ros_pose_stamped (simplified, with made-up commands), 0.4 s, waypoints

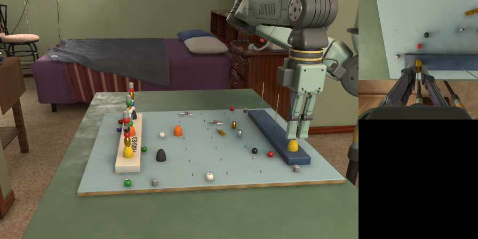R 472 155 77, 0 0 -100, 1 -100 0, 10. Base. Camera 774 783 355, -7 -93 -37, -100 8 0
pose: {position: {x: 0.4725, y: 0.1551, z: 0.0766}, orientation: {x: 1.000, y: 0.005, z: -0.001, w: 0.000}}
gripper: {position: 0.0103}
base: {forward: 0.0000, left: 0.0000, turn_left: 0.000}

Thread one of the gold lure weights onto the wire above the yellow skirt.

pose: {position: {x: 0.4725, y: 0.1551, z: 0.0736}, orientation: {x: 1.000, y: 0.005, z: -0.001, w: -0.001}}
gripper: {position: 0.0235}
base: {forward: -0.0001, left: 0.0000, turn_left: 0.000}
